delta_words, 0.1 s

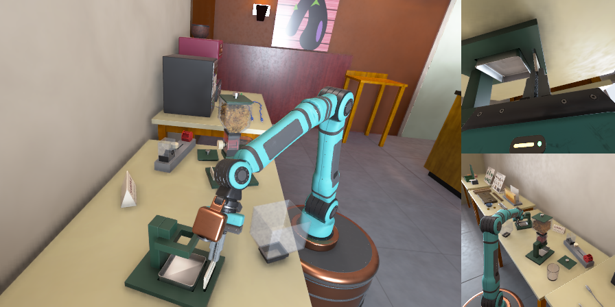R 3 528 486, -15 84 -52, 96 0 -28, 4. Camera 600, 4 42 91, 100 -9 0

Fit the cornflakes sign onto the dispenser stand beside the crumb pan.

R down 9 away 2 tipaway 0 close 4
